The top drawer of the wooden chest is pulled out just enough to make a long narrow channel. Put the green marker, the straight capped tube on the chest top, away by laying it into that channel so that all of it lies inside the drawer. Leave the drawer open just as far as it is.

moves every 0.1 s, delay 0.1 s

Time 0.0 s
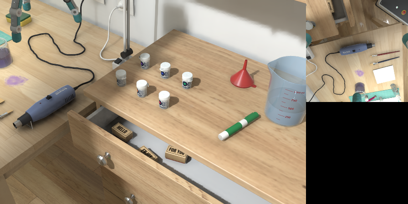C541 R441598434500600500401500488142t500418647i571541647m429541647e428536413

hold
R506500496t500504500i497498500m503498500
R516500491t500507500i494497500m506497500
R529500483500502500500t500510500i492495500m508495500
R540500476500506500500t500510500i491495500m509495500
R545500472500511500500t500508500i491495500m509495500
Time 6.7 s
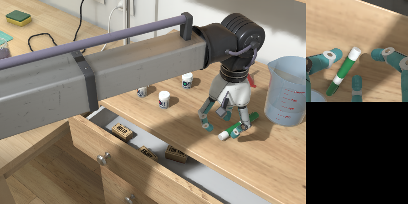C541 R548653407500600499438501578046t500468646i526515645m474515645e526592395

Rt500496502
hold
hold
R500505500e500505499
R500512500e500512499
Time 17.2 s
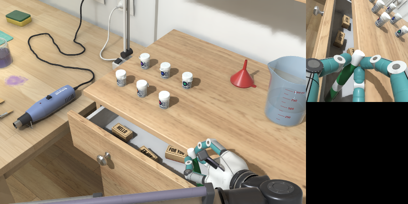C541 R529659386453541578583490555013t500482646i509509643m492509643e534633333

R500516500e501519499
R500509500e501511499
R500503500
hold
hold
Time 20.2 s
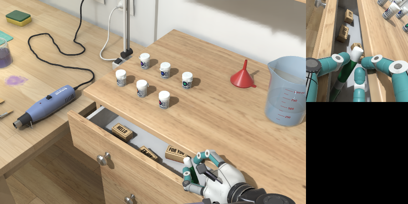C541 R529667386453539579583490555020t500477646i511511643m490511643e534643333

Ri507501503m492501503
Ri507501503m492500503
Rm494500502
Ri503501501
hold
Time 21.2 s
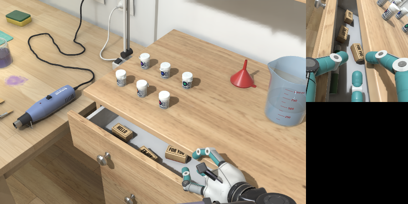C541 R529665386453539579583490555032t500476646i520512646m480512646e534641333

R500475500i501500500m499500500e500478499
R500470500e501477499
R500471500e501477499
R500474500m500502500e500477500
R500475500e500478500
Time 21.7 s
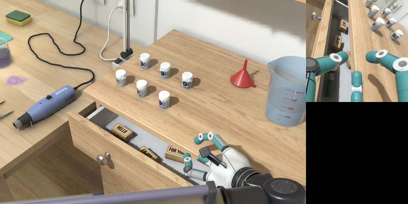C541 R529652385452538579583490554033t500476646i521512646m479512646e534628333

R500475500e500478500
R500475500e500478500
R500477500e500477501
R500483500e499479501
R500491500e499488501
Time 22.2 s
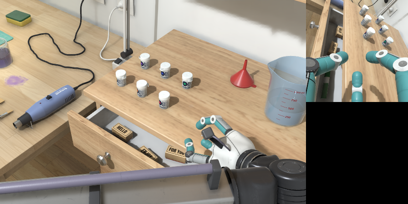C541 R529640385453539579583490555033t500476646i521512646m479513646e534616333

hold
hold
hold
hold
hold
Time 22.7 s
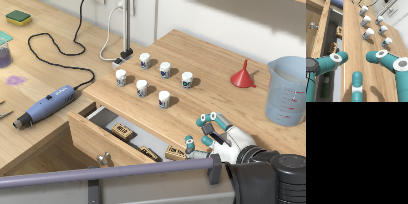C541 R529640385453539579583490555033t500476646i521512646m479513646e534616333

hold
hold
hold
hold
hold
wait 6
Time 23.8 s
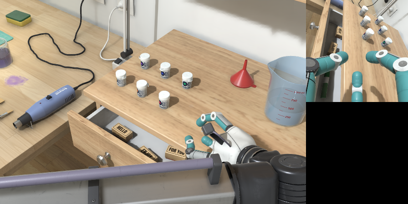C541 R529640385453539579583490555033t500476646i521512646m479513646e534616333

hold
hold
hold
hold
hold
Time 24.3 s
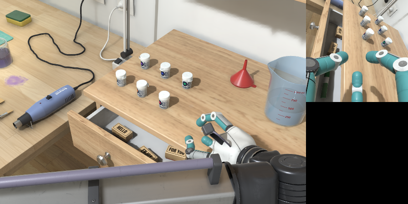C541 R529640385453539579583490555033t500476646i521512646m479513646e534616333

done
